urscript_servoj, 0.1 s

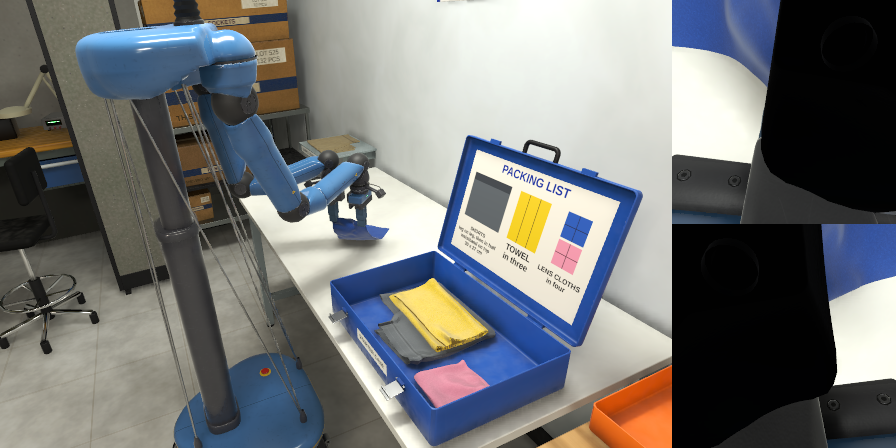R joints -27 18 85 0 -101 -103, 498 2 127, 2 2 -100, 76 65 3, 2. L joints -21 2 106 -1 -107 -30, 425 90 127, 2 2 -100, -76 -64 -3, 2. Torso joints 783. Base. Camera -114 -1378 850, 31 85 -43, 92 -38 -7
servoj([-0.4759, 0.3128, 1.4886, 0.0073, -1.7712, -1.7971]) # right
rq_move(249) # right
servoj([-0.3635, 0.0374, 1.8530, -0.0238, -1.8744, -0.5149]) # left
rq_move(249) # left
set_torso([0.783])
set_base([0.000, 0.000, 0.0000])

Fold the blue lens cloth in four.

servoj([-0.4757, 0.3119, 1.4701, 0.0073, -1.7533, -1.7973]) # right
rq_move(247) # right
servoj([-0.3632, 0.0359, 1.8343, -0.0236, -1.8573, -0.5146]) # left
rq_move(246) # left
set_torso([0.808])
set_base([0.000, 0.000, -0.0002])
